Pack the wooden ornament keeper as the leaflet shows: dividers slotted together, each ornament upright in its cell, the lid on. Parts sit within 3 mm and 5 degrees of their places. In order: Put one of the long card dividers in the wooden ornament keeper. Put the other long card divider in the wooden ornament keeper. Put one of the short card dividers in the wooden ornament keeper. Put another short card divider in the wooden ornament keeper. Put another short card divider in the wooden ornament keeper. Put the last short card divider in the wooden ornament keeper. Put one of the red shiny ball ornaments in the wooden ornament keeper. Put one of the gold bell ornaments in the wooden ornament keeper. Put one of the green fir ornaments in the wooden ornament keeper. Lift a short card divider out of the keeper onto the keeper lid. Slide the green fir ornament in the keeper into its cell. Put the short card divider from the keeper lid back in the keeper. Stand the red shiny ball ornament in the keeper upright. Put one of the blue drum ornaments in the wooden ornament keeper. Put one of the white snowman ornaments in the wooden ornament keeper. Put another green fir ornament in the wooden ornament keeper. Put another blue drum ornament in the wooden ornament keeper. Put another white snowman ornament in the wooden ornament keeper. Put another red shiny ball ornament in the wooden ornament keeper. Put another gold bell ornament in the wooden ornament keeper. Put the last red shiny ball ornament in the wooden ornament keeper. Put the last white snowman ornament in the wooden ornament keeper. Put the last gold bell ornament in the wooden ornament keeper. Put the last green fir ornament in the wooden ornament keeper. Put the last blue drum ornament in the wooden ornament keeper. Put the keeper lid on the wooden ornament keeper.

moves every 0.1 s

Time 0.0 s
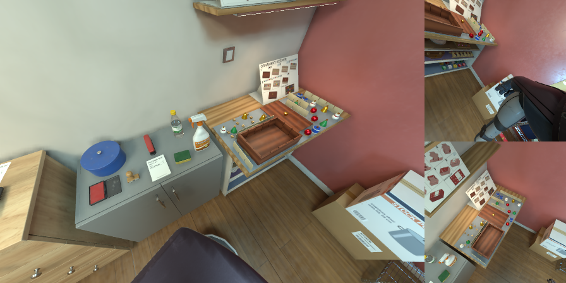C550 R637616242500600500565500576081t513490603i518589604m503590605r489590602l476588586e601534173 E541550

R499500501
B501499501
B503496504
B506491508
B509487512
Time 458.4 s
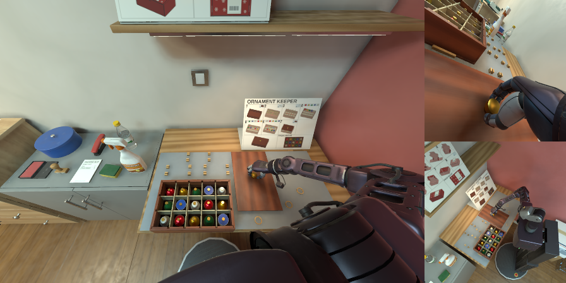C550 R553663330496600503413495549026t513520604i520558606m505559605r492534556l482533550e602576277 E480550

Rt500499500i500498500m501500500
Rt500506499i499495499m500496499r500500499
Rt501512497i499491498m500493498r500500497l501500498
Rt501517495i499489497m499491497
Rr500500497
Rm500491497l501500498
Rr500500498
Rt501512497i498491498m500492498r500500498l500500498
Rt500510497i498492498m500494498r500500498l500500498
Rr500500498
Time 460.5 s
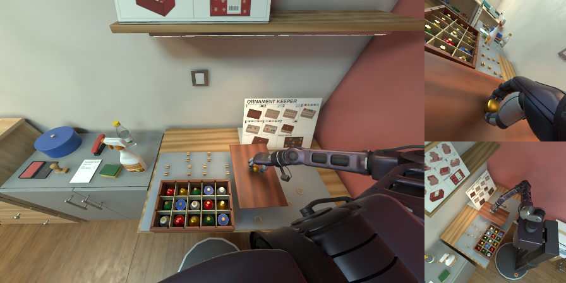C550 R549643328496600503412495547023t512522604i520557605m505558605r491536547l482535543e605559279 E480550

R469485486500478501500
R463492483499471500500
R455496479499468500500
R449498476500467500500
R446499475500467500500
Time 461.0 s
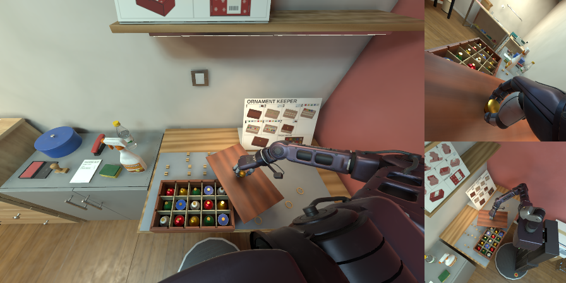C550 R530639319495600500400495501023t513522604i520557605m505558605r491536547l482535543e601570282 E480550

R445499475500467500500e470541521
R446498475500467500500
R446498474500467500500
R446499474500467500500
R446499474500467500500e447522532
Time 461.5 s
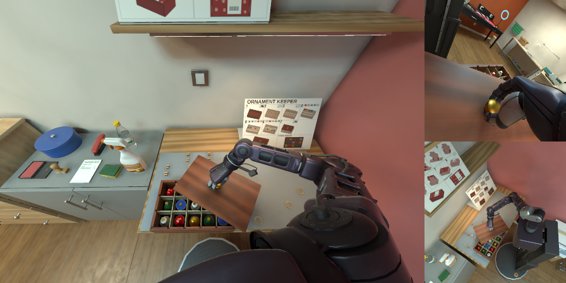C550 R503640306496600498416495446023t512522604i520556605m505558605r491536547l482535543e582590293 E480550

R446498474500467500500e444508538
R453498477500471500500e447497536
R462499481499475500500e453492529
R475504487499483500500e466491520
R486509492500492501500e481493511
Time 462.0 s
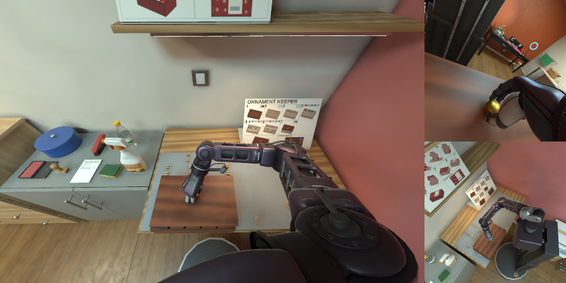C550 R483640296498600495450495414023t512522604i520556605m505558605r491536547l482535543e557590309 E480550

R494510496e492496505
R498505498
R499500498500500500500
hold
hold
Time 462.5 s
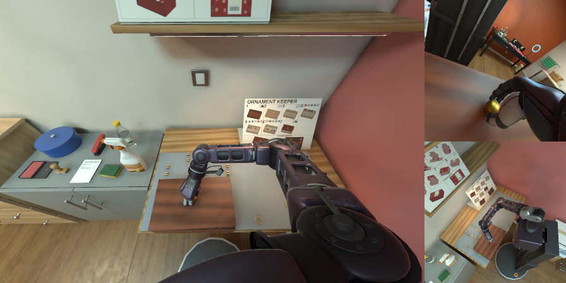C550 R481643295497600495451495413023t512522604i520556605m505558605r491536547l482535543e555590310 E480550

R499499499
hold
hold
hold
R500499498502502500500
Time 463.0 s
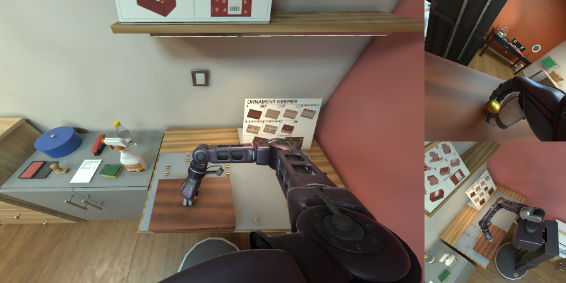C550 R481643295497600495451495413023t512522604i520556605m505558605r491536547l482535543e555590310 E480550

R501499497503504499500
R501499497503504499500
hold
R499499498
hold
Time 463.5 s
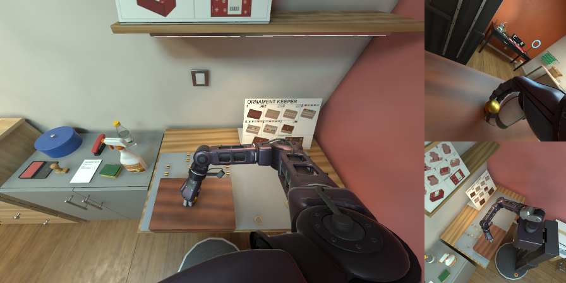C550 R481644295498600499448498415023t512522604i520556605m505558605r491536547l482535543e556590310 E480550

hold
hold
hold
hold
hold
hold
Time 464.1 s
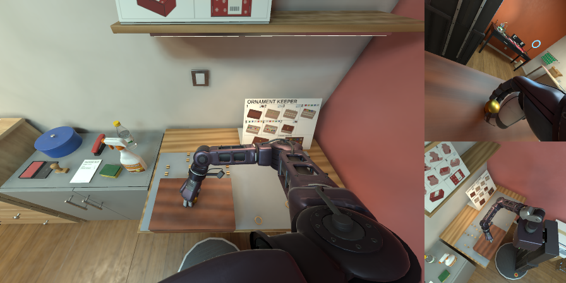C550 R481644295498600499448498415023t512522604i520556605m505558605r491536547l482535543e556590310 E480550

hold
R500500499500499500500
R500501499
R499503498
R499503499
R499503499
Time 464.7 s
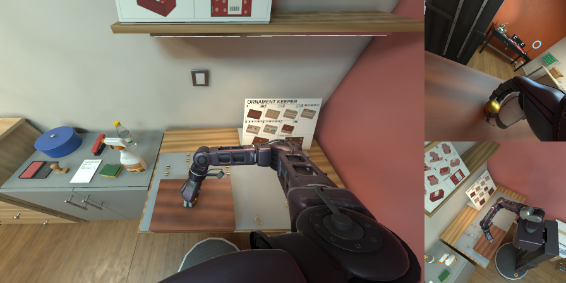C550 R481645294498600498448498414023t512522604i520556605m505558605r491536547l482535543e556590310 E480550

R500502499t501517494m501493498
R500502499
R500502499
hold
hold
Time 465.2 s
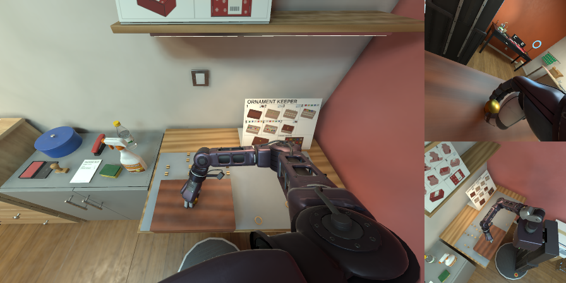C550 R481647295498600498448498414023t512522604i520557606m506558605r491536547l482535543e556591309 E480550

hold
R499500498t500509498i499495499m500496499
Rt500500501i500499500m500499500
Rt500498500i500502500m500502500
Rt500497500i500505500m500505500
Rt500494500i500509500m500508500r500500501l500500501
Rt500494500i500507500m500505500r500498505l500499504
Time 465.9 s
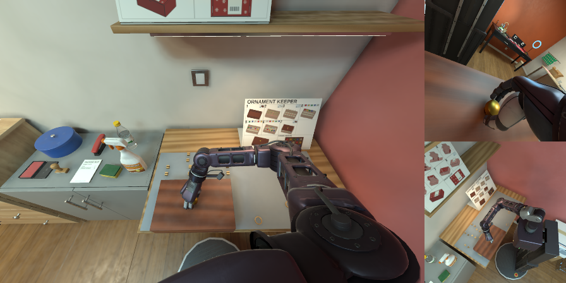C550 R481647294498600498448498414036t512516605i520564606m506564605r491535548l482535543e556591309 E480550

Rt500496500i500503500l500499503
Rm499500500r501498503l501498503
Rr500500504l501499503
Rt501500500
hold
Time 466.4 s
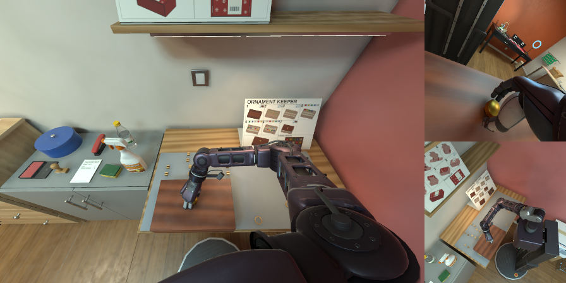C550 R481647294498600498448498414040t512513604i520565606m505565605r492534554l482533548e556591309 E480550

Rl500500502
Rr500500501
R500498500t500495500i500506500m500506500
R500491500t500487500i500514500m500514500
R500482499m500512500
R502471498
R506464496
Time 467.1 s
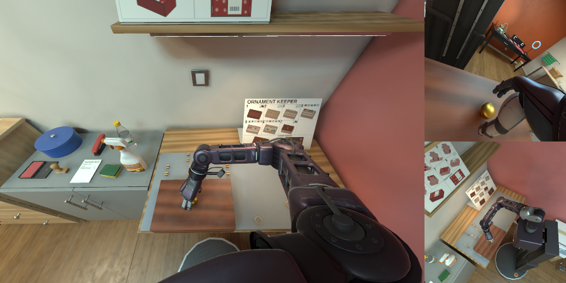C550 R482640294498600499448498414065t513501605i520578606m505578605r491534555l482533550e557588311 E480550

R518466492
R532473488
R547481483
R555486480
R555489479
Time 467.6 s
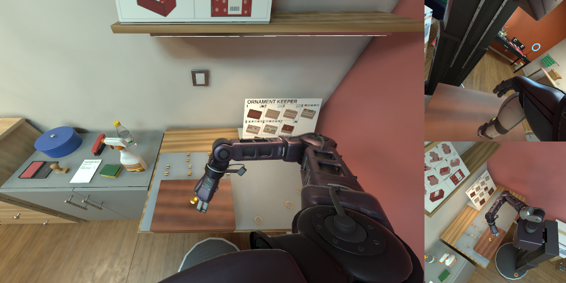C550 R500627288498600499448498414066t513500604i520579606m505578605r491534555l482533550e575579306 E480550

R549490481
R536493486
R522496491
R510498496
R503499499
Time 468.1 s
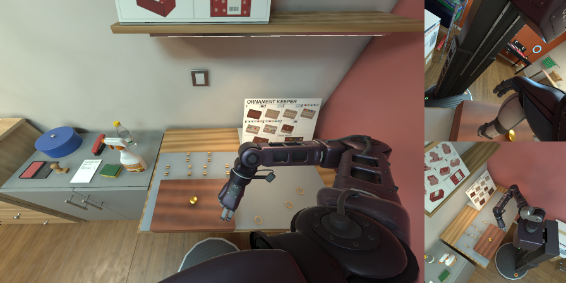C550 R516624282498600499448498414066t513500604i520579606m505578605r491534555l482533550e591571297 E480550

hold
hold
hold
hold
hold
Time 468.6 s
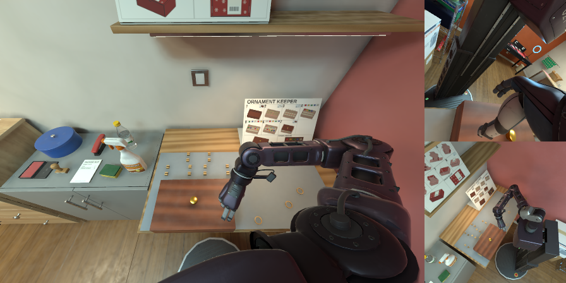C550 R516624282498600499448498414066t513500604i520579606m505578605r491534555l482533550e591571297 E480550

hold
R499500500
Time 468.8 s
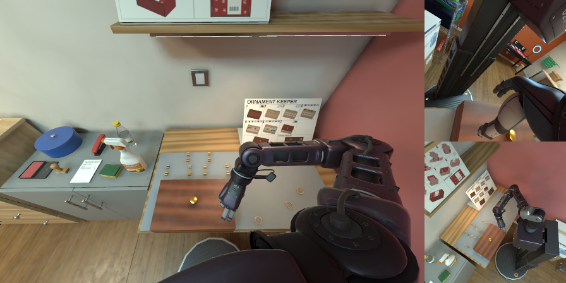C550 R516624282498600499448498414066t513500604i520579606m505578605r491534555l482533550e591571297 E480550

hold
hold
hold
hold
hold
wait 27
done
